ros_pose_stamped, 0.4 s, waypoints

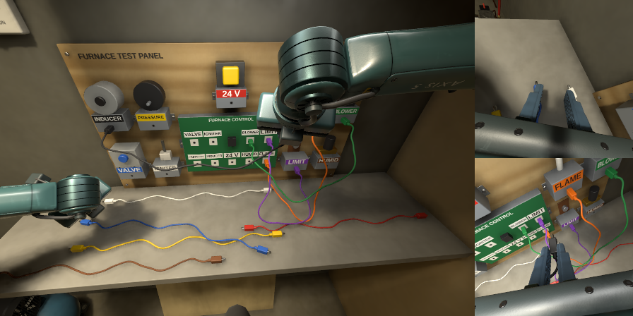R 470 -103 292, 70 -14 -70, -22 -98 -2, 12. L 464 411 75, 46 56 -68, 86 -47 19, 35. Base. Head 0 35. Camera 117 0 480, 81 0 -58, 0 -100 0
right_pose: {position: {x: 0.4700, y: -0.1026, z: 0.2915}, orientation: {x: 0.917, y: -0.105, z: 0.384, w: 0.032}}
right_gripper: {position: 0.0117}
left_pose: {position: {x: 0.4643, y: 0.4110, z: 0.0752}, orientation: {x: -0.771, y: -0.499, z: -0.378, w: 0.122}}
left_gripper: {position: 0.0346}
base: {forward: 0.0000, left: 0.0000, turn_left: 0.000}
head: {pan: 0.000, tilt: 0.619}

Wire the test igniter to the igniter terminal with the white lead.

right_pose: {position: {x: 0.4701, y: -0.1025, z: 0.2918}, orientation: {x: 0.916, y: -0.104, z: 0.385, w: 0.032}}
right_gripper: {position: 0.0000}
left_pose: {position: {x: 0.5099, y: 0.3916, z: 0.0581}, orientation: {x: -0.769, y: -0.502, z: -0.377, w: 0.121}}
base: {forward: 0.0001, left: 0.0000, turn_left: 0.000}
